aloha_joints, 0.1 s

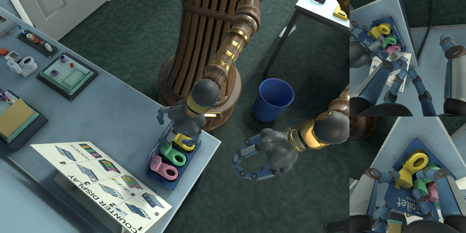R joints -67 76 94 78 -91 -75 11, 723 24 99, 9 -26 -96, 93 -33 17, 55, tips 0 -42 178, 45 0 179, -1 33 178, -67 0 179. L joints 56 71 -83 86 96 -64 -50, 817 257 211, 27 -58 -76, -20 74 -64, 111, tips 0 116 177, 15 0 179, 0 -15 179, -15 0 179. Torso joints 368. Camera 1127 120 1007, -46 -12 -88, -29 96 2
[0.984, 1.240, -1.442, 1.500, 1.676, -1.120, -0.876, 0.57, 0.000, 0.116, 0.177, 0.015, 0.000, 0.179, 0.000, -0.015, 0.179, -0.015, 0.000, 0.179, -1.175, 1.323, 1.645, 1.370, -1.584, -1.308, 0.185, 0.28, 0.000, -0.042, 0.178, 0.045, 0.000, 0.179, -0.001, 0.033, 0.178, -0.067, 0.000, 0.179, 0.368]

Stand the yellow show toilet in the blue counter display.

[0.985, 1.240, -1.442, 1.500, 1.676, -1.120, -0.876, 0.57, 0.000, 0.116, 0.177, 0.015, 0.000, 0.178, 0.000, -0.015, 0.179, -0.015, 0.000, 0.179, -1.171, 1.325, 1.640, 1.365, -1.585, -1.311, 0.185, 0.28, 0.000, -0.041, 0.179, 0.045, 0.000, 0.179, -0.001, 0.033, 0.178, -0.068, 0.000, 0.179, 0.368]
